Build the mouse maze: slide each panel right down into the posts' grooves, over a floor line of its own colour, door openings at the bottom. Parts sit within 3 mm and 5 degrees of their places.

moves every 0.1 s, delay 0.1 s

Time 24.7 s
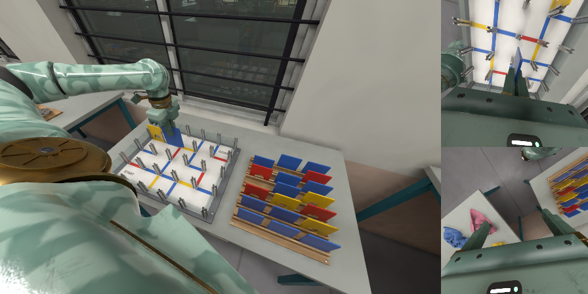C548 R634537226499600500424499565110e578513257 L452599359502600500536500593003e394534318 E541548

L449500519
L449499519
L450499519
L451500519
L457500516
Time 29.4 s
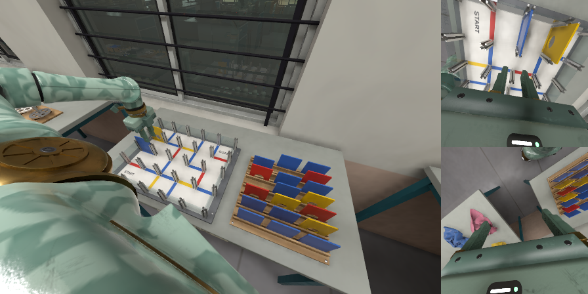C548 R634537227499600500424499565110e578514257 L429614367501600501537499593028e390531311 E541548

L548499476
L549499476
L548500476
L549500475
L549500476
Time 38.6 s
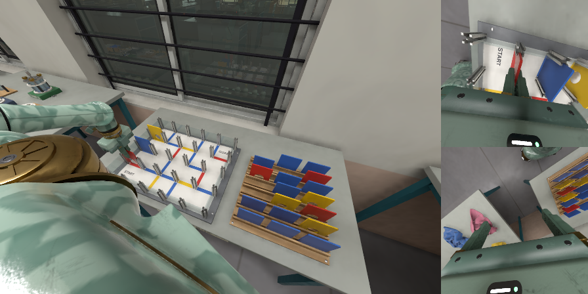C548 R634537227499600500424499565110e578514257 L402629355501600501536499593003e381539294 E541548

L500506499
hold
hold
L499501499500501500525
hold
L500500500
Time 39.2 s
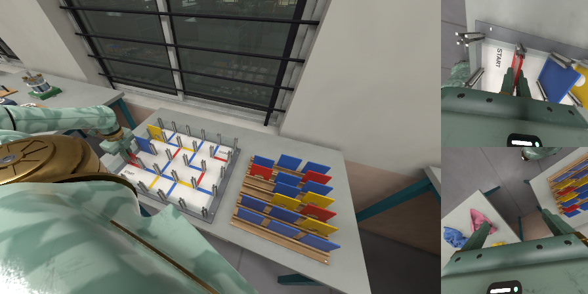C548 R634537227499600500424499565110e578514257 L402632355501600501537499593024e381539295 E541548

hold
L501498500
L500489500
L500479500
L500471499500499500500e496496488
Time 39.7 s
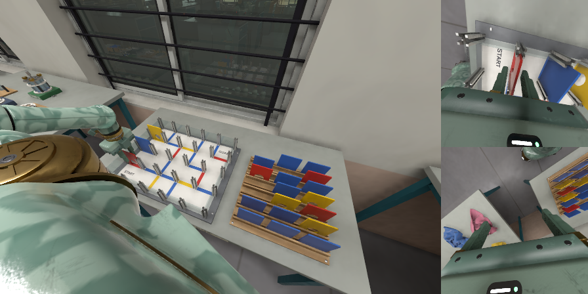C548 R634537227499600500424499565110e578514257 L402630355501600501537499593028e381539295 E541548

L501467499
L505470500
L512478500
L522488499
L532496498
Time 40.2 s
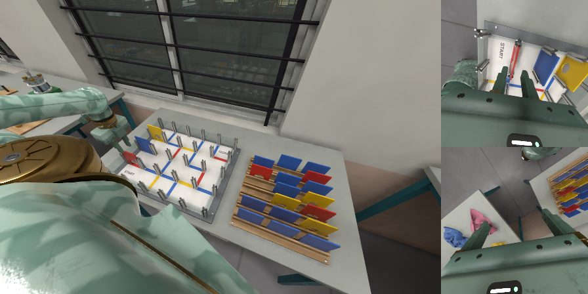C548 R634537227499600500424499565110e578514257 L405615355501600501536499593028e380535291 E541548

L542499498
L549500497e508503522
L553500497e509505524
L553500497e513504529
L553500497e515504531
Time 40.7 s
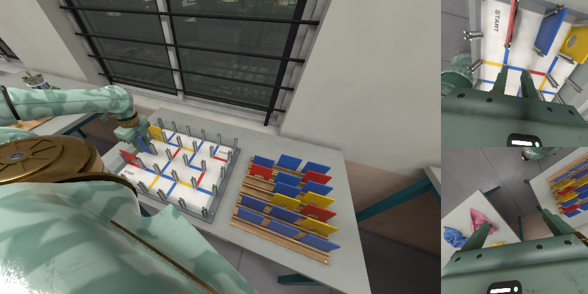C548 R634537227499600500424499565110e578514257 L427614353501600501536499593028e383536300 E541548

L552499497e519507533
L553499497e522509534
L553499497
L552500497
L552500497
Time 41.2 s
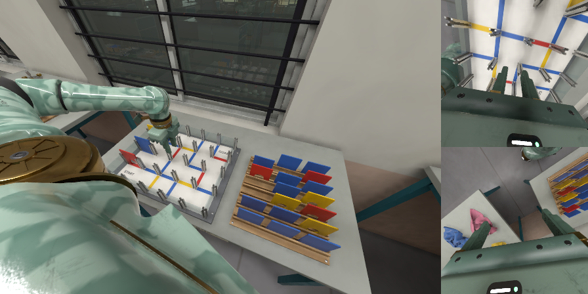C548 R634537226499600500424499565110e577514257 L458614351500600500536500593028e397540322 E541548

L553500497
L552500497
L552499497
L552499497e545505526
L553499497
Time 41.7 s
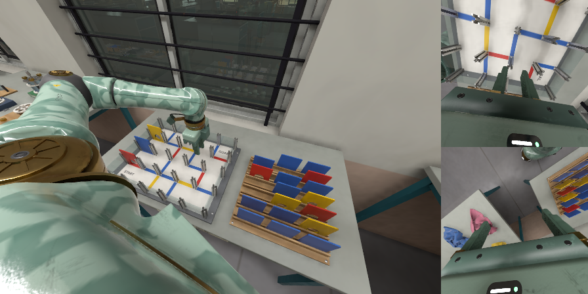C548 R634537226499600500424499565110e577514257 L484614350500600500536500593028e414545335 E541548

L553500497
L552500497
L552499497
L552499497
L552500497
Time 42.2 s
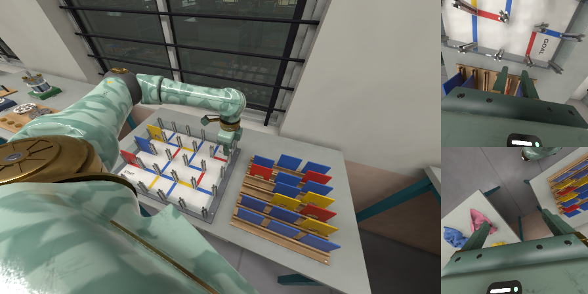C548 R634537227499600500424499565110e577514257 L513614348500600499536500593028e441547345 E541548

L552502497
L551503498
L545505498501500500500
L537507498
L525507499
